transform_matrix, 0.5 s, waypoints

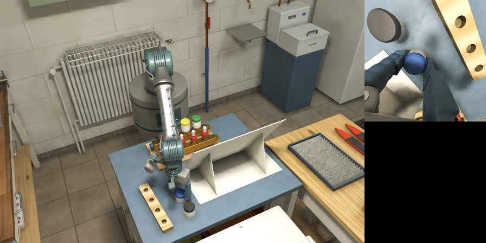R 712 -182 893, 0 -1 -100, -73 -69 1, 44. Base. Camera 1544 -451 1973, -73 28 -63, 39 92 -5
matrix: 0.687 -0.727 -0.002 0.712 -0.727 -0.686 -0.008 -0.182 0.005 0.007 -1.000 0.893; gripper: 0.044
base: 0.000 0.000 0.000

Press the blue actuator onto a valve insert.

matrix: 0.687 -0.727 -0.008 0.705 -0.727 -0.687 -0.005 -0.182 -0.002 0.009 -1.000 0.920; gripper: 0.033
